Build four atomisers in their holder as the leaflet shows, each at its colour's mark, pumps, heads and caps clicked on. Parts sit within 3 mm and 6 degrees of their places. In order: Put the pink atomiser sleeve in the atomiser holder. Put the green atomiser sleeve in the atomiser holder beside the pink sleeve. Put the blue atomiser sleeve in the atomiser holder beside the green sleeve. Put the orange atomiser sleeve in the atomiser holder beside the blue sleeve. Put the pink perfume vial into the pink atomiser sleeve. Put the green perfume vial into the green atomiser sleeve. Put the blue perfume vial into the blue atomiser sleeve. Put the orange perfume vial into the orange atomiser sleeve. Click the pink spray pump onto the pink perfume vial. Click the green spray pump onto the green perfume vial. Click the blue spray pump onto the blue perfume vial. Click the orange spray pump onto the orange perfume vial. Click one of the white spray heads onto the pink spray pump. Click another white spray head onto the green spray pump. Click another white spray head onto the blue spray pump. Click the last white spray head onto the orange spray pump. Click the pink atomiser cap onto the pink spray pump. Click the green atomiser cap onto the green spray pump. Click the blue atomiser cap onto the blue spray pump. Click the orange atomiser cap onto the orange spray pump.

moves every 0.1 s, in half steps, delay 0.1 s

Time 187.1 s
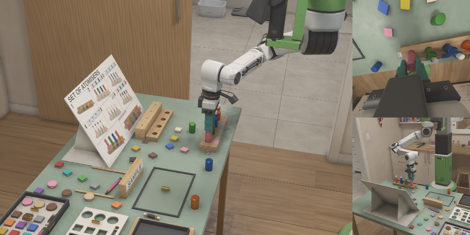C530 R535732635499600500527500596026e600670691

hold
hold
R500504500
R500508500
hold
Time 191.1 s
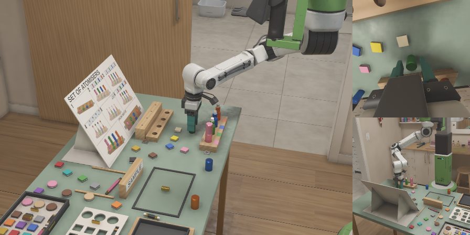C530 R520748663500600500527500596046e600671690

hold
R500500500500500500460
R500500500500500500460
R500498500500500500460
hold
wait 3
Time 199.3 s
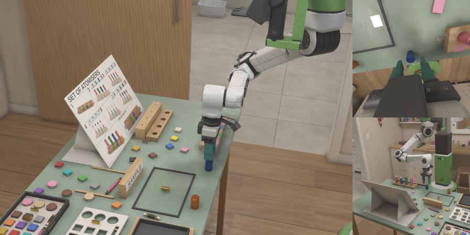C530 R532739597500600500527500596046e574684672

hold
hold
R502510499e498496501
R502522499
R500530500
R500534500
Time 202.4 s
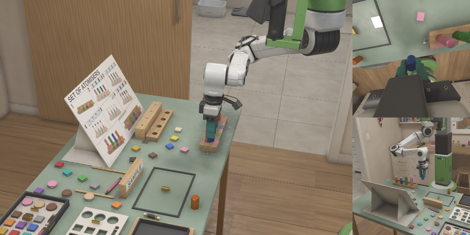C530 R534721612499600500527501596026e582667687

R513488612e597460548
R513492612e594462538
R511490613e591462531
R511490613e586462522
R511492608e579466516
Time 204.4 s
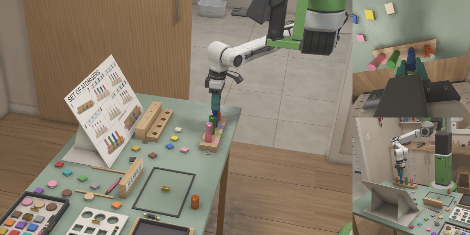C530 R543727664500600500527500596026e622660696

R500534500
R500530500
R502522499
R502512499
hold
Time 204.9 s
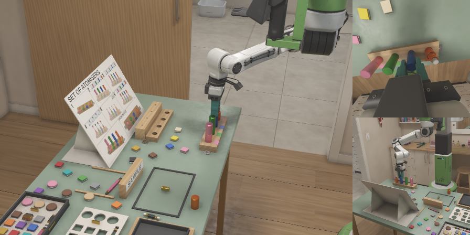C530 R543733664499600500527500596026e622663694

hold
R502502499
R502496499
R501492497
R499488498
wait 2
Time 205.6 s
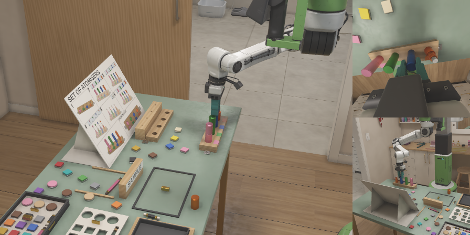C530 R543731664500600500527500596026e622662695

hold
R500504500
R500508500
hold
hold
hold
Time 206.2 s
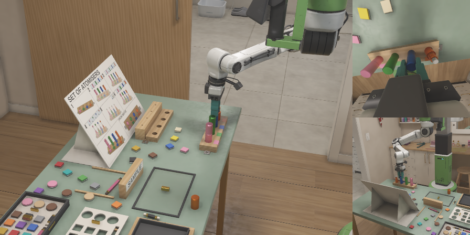C530 R543733664500600500527500596026e622663695

R502500499500500500513
hold
hold
hold
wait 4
R500480500500500500507
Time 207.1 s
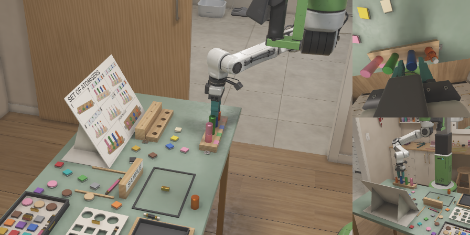C530 R543733664500600500527500596039e622663694

R499460498
R497444488e492468512
R495436474e481466512
R489448444e459486506
R481470415e435506500
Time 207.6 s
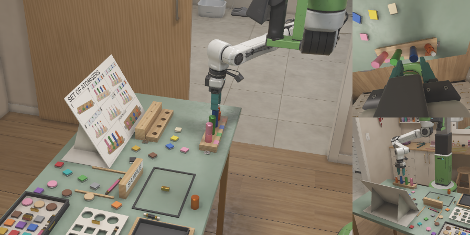C530 R542720660499600500527500596046e618657697

R478494396e418524491
R478510392e412534483
R476518388e406540473
R477518390e404542465
R479518389e404542458
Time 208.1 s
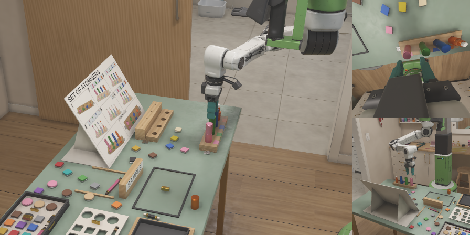C530 R536720632500600500527500596046e594666691

R479520389e405542449
R477520390e407540440
R477518390e411536434
R478518392e415534428
R478518392e409512428
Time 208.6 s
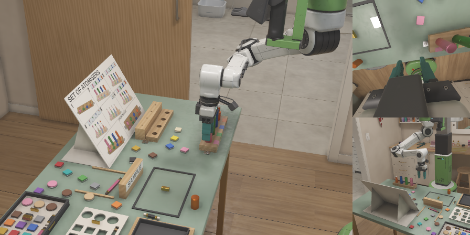C530 R530726602500600500527500596046e568676675

R477518390e406494427
R477518390e417500418
R477518390e433514409
R477518390e442518405
R478520392e450516402
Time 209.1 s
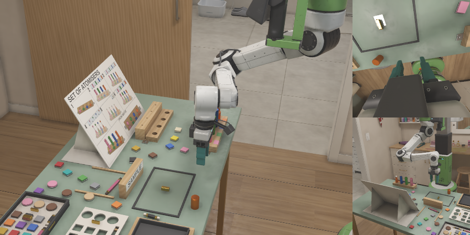C530 R523731572500600500527499596046e547678651

R479520394e457512403
R479520405e467508412
R482522423e478506427
R489522448
R493520473
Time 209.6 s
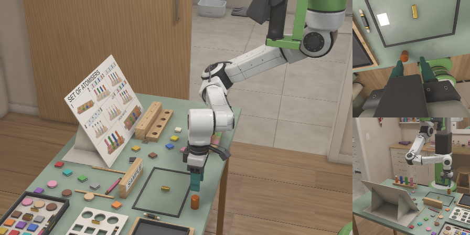C530 R518737547500600501527499596046e539680629

R496512491
hold
hold
hold
R500510500
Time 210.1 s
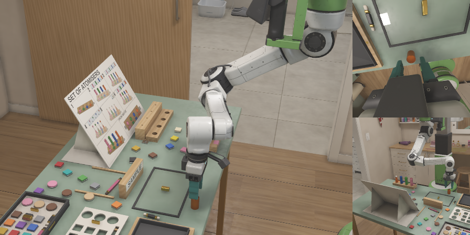C530 R518739545500600500527500596046e539681628

R499522498
R500532500
R500534500
R500528500
R502520499
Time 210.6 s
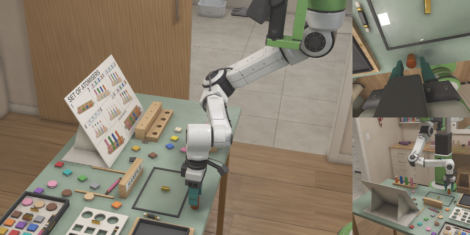C530 R518747545500600500527500596046e541684627

hold
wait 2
R500500500500500500460
R500500500500500500460
R500500500500500500460
hold
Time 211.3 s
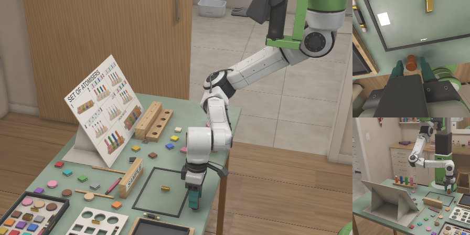C530 R518748545500600500527500596045e541685627

R500500500500500500460
Re494494501
hold
hold
hold
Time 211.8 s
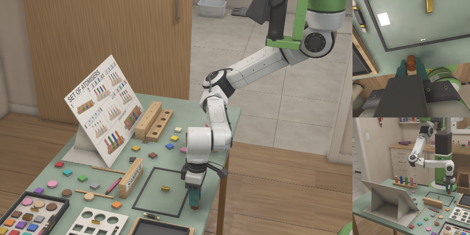C530 R517748545500600500527500596026e541684627

hold
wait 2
R501480502
R502458510
R507442536
R512438564e508478564
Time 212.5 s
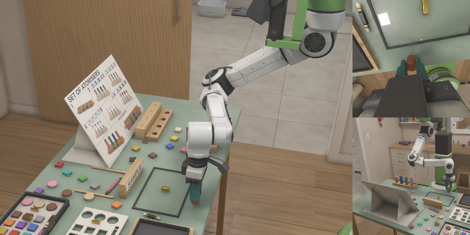C530 R518741548500600500527500596026e540682631

R516448589e519478585
R520462602e534484594
R522472608e543486597
R523476610e552482595
R523478610e558478595
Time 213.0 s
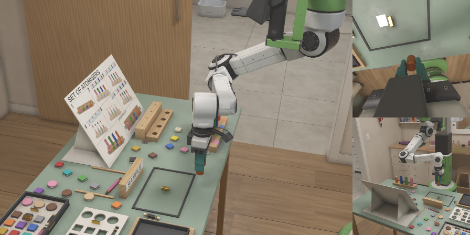C530 R523730575499600500527501596026e550677657

R523476610e565476592
R523478610e571472589
R521478611e577468584
R521478611e584466580
R521476611e587462572
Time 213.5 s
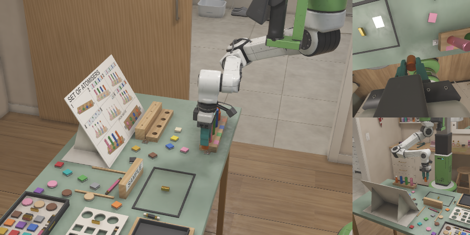C530 R529724604500600500527501596026e571670680

R523476610e591460566
R522476608e594458558
R520478609e595456549
R520478609e596456542
R523476610e594458532
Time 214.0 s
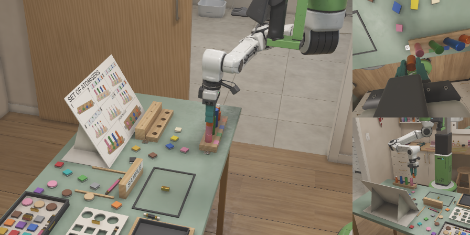C530 R535718634500600500527500596026e596658695

R522476608e592456526
R520478609
R520478609
R523482610
R521492606
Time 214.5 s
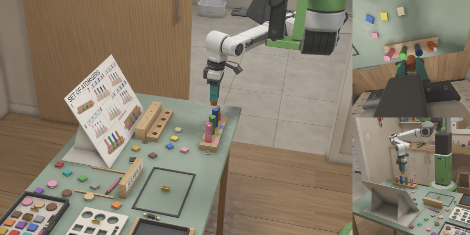C530 R541712664500600500527501596026e620648699

R517512591e551490498
R514530568e531502496
R508536538e516512496
R504530514e505516496
R499516503e502506499
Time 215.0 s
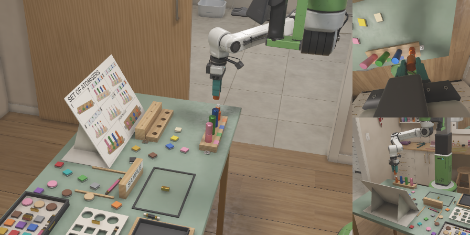C530 R544719679500600500527500596026e628649698

R500506500e500502500
hold
hold
R507506497
R514516496
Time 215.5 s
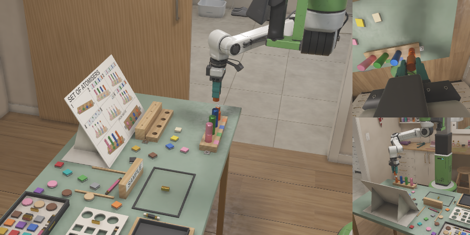C530 R545720679500600500527500596026e628650698

R514524496
R509528496
R504528498
R500526500
R500530500
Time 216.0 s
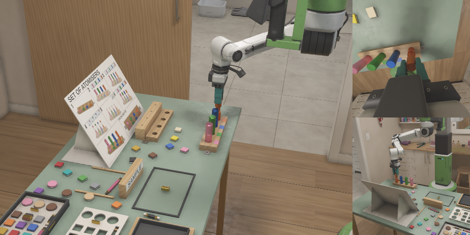C530 R547727678500600500527500596026e630654697

R500534500
R500530500
R500522500
hold
R501512497
hold
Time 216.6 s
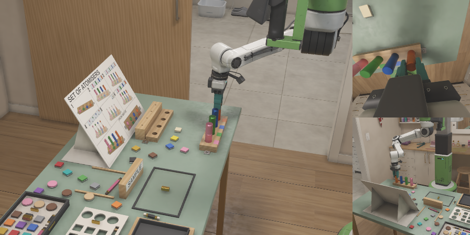C530 R547733679500600500527500596026e629657696

hold
R502504499
R502498499
R502494499
R501490497
hold
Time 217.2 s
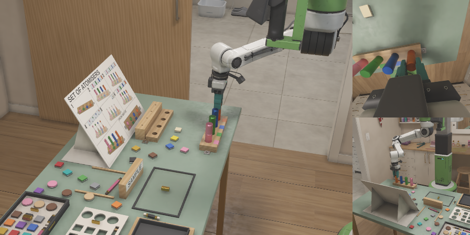C530 R547732678499600500527500596026e630657696

hold
hold
R502502499
R502506499
R502506499
hold
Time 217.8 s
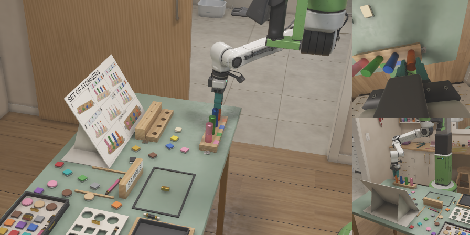C530 R547732678499600500527500596026e630657696

R499500498
hold
R500500500500500500513
hold
hold
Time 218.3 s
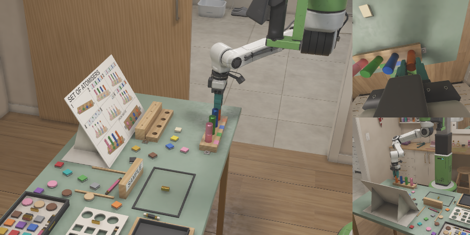C530 R547733678500600501527499596026e630658696

hold
hold
hold
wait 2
R500482500
R500462500e501472508
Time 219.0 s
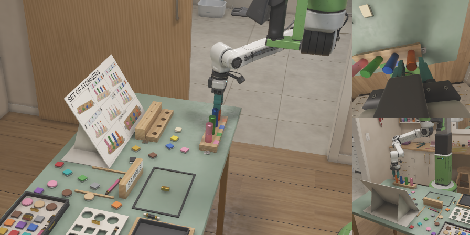C530 R547732678500600500527500596039e630657696

R502440499e502460510
R500424500e502456510
R500422500e502454510
R500430500e501458508
R500448500e502468506
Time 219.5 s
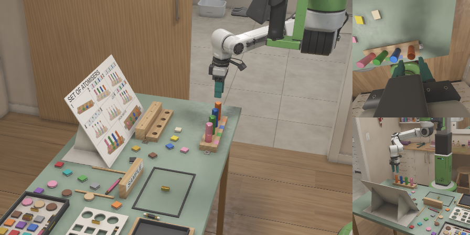C530 R547715678499600501527500596039e630645698

R500468500e497476503
R499484498e501492502
Re498498501
hold
hold
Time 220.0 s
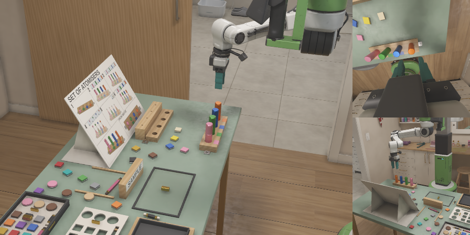C530 R547709678500600500527500596039e630643699

hold
hold
hold
hold
hold
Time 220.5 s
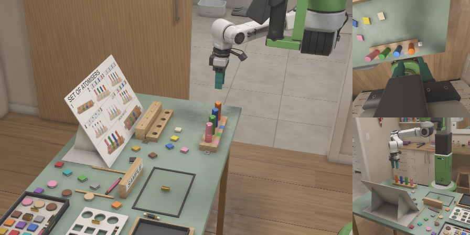C530 R547709678500600500527500596039e630643699

hold
hold
hold
hold
hold
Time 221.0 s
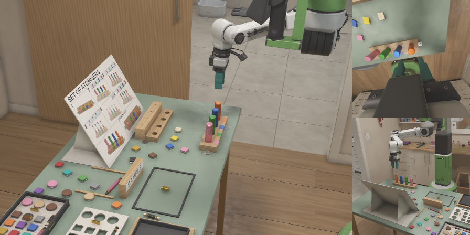C530 R547709678500600500527500596039e630643699

done
